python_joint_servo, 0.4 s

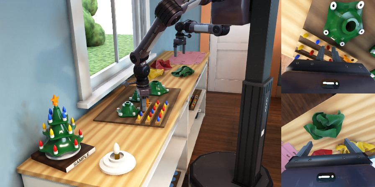R joints 29 6 14 63 -34 -93 19, 582 -310 165, 0 0 -100, 0 100 0, 110. L joints 27 75 -74 84 -43 -10 -37, 315 471 52, 0 0 -100, 77 -64 0, 24. Torso joints 891. Base. Camera -533 1470 626, 61 -71 -35, -77 -64 -4
right.servo_j([0.507, 0.106, 0.242, 1.095, -0.602, -1.618, 0.339])
right.gripper.move(0.110)
left.servo_j([0.469, 1.300, -1.292, 1.474, -0.746, -0.171, -0.641])
left.gripper.move(0.024)
torso.move(0.891)
base.move(0.000, 0.000, 0.000)

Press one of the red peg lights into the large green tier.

right.servo_j([0.508, 0.106, 0.241, 1.094, -0.601, -1.618, 0.340])
left.servo_j([0.462, 1.264, -1.298, 1.422, -0.728, -0.165, -0.660])
left.gripper.move(0.000)
